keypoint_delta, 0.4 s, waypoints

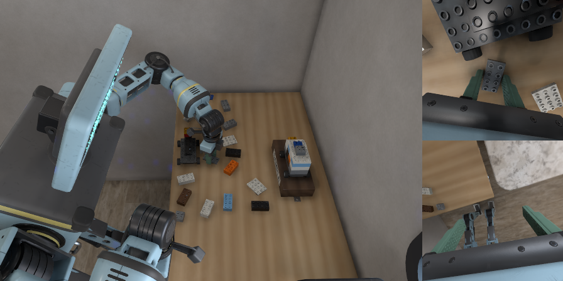R -108 771 295, 0 100 0, -6 0 -100, 110. L 2 1052 858, -1 100 -1, 44 1 90, 37. Base. Camera 1066, 0 74 67, 100 0 0

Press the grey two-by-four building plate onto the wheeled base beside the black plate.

R500500500 L499464500507500505495500497
